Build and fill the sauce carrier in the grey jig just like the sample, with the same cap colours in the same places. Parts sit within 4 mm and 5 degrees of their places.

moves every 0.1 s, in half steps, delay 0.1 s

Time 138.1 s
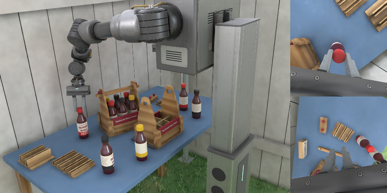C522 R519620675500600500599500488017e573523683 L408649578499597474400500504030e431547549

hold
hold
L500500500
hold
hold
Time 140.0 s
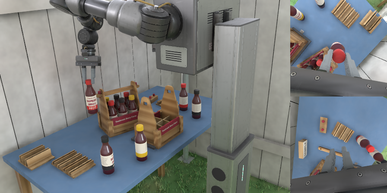C522 R519620675500600500599500488017e573523683 L429604569493597476403499525030e426505534

L577394509499522498500e553400509
L587410526499524498500e565412525
L593426542500528500500e571432541
L588444551500526500500e565456547
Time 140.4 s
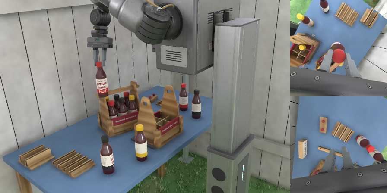C522 R519620675500600500599500488017e573523683 L446586574489597477409500541030e437488538

L572454552500522500500e559470544
L548468540500514500500e543482533
L527480525500508500500e529488521
L511490509e514494510
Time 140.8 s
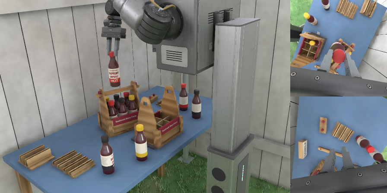C522 R519620675500600500599500488017e573523683 L457579582487597478414500551030e446483545

Le505498504
hold
hold
hold
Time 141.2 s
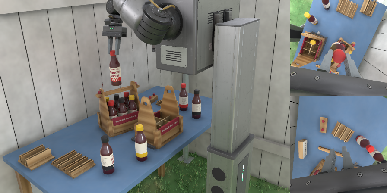C522 R519620675500600500599500488017e573523683 L457579582487597478414500551030e447483546

B496500499
B485500499
B470500500
B457500500
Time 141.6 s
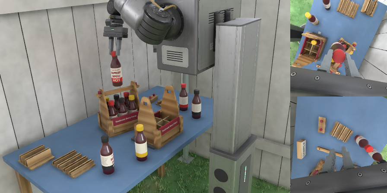C522 R521621673501600499599499488017e575523681 L459580581487597478414501551030e449483544

B448500500
B445500500
B447500499
B455500499
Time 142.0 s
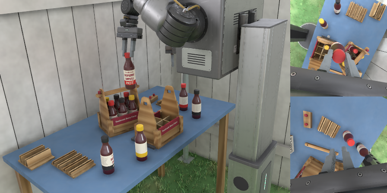C522 R543619655500600500599500488017e596523664 L481578563486597479414499552030e469483527

L490504510 B468500500
B484500500
hold
hold
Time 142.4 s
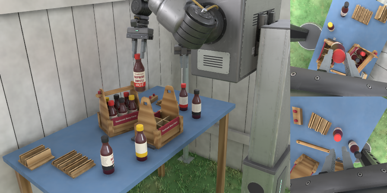C522 R549620650500600500599500488017e602523658 L487579558487597478414500552030e476483521

hold
hold
hold
hold
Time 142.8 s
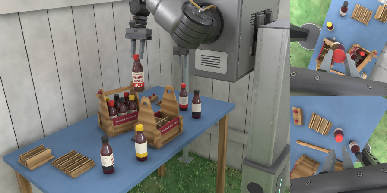C522 R548620651500600500599500487017e602523658 L486579559487597478414500552030e475483522

hold
hold
L517502503500504500500
L541504503500508500500
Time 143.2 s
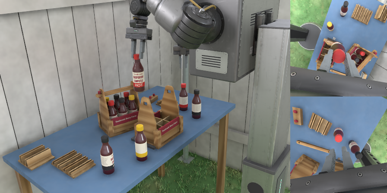C522 R548620651500600500599500487017e602523658 L487579559487597478415500552030e476483522

L577510504500516500500
L596524508500522500500
L585562509497518500500
L553600506497512500500
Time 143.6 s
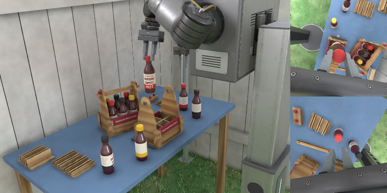C522 R549619650500600500599500487017e602523658 L503586560484597480422500563030e482487531

L525622504
L512628499
L506616498502502499500e505586541
L503594498
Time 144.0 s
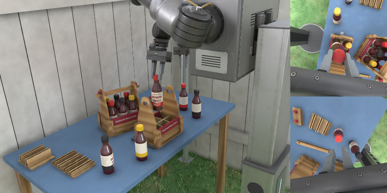C522 R548620651500600500599500487017e602523658 L507611561484597480424500565030e483506542

L503564498500500500500
L502538499
L500516500
hold
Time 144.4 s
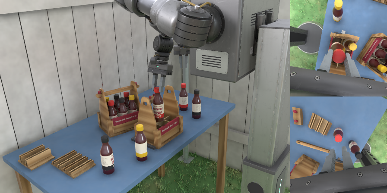C522 R549620651500600500599500487017e602523658 L507621561484597480424500565030e483514545

L499498498
hold
hold
hold
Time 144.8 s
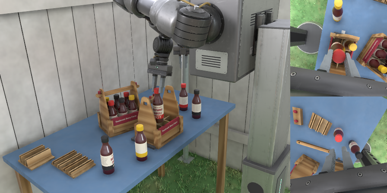C522 R548620651500600500599500487017e602523658 L507621561484597480424500565030e483514544

hold
L502496499
hold
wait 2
L493498490
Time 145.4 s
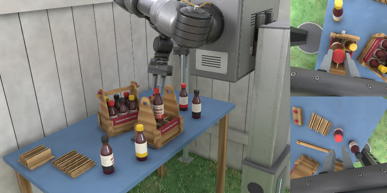C522 R548620651500600500599500487017e602523658 L507621561484597480424500565030e483514545

L486500480
L483500476
L485500479
L491506487
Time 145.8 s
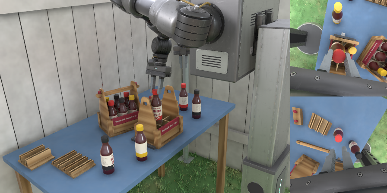C522 R548620651500600500599500487017e602523658 L504622557484597480424500565030e480514542

L499516496
L503520500
L503522500
L500528500e499534506
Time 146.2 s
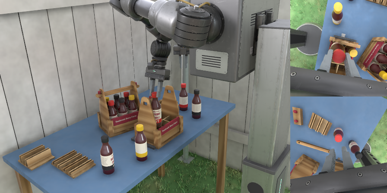C522 R549620651500600500599500487017e602523658 L504626556484597480424500565030e479517543

L499538498e492552503
L500550497500502500500e493558505
L500558497
Re500502500 L502560499e502562506
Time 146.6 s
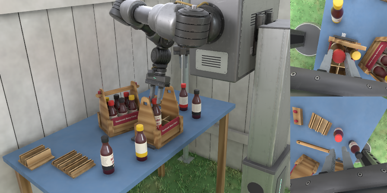C522 R548620651500600500599500487017e602523658 L504636556483597481424500565030e478528544

Re500504500 L503558500e496572498
L502544499
L500528497
hold
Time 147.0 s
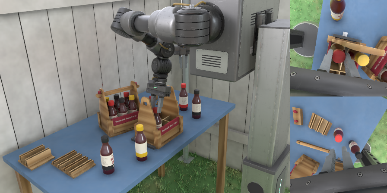C522 R548620651500600500599500487017e602524659 L504646556483597481424500565030e478539544

L502500499
hold
hold
L500500500500500500512
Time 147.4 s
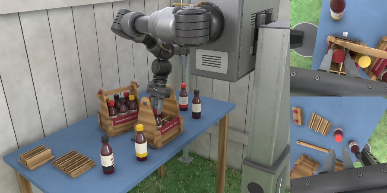C522 R548620651500600500599500487017e602524659 L504646556483597481424500565030e478540544

hold
hold
hold
hold
hold
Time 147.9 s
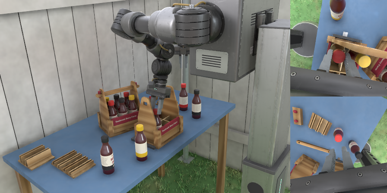C522 R548620651500600500599500487017e602524659 L504646556483597481424500565042e478540544

hold
hold
R500518497491498501500 L502484499
R500542497480494502500 L500464500
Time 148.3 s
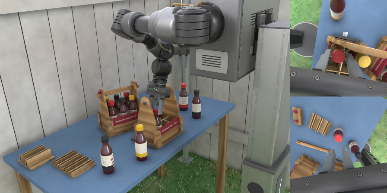C522 R548621650500600498599500488017e603525659 L504645556483597481424500565042e478539544

R500572497470490502500 L500430500
R499584498465488503534 L499402498
R500572497473492504500 L493388490500496500500
R500548497485496503500 L483392476500492497500e477390465
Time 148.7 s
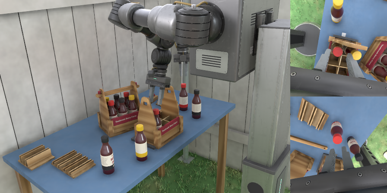C522 R548636650499597477600499495024e601536659 L504628556483597481424499565042e475525541

R499522496494498502500 L464428442505486494500e448414437
L443470410509480491500e414462407
L432496394510474490500e391504381
L426504393511472492500
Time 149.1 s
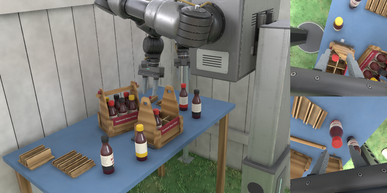C522 R549638650499597474600500496051e601538659 L494618541490598485416500555042e460514524

L427506395511472492500
L431504397511474492500
L435502399511474495500
L435500399512476496500e452506323
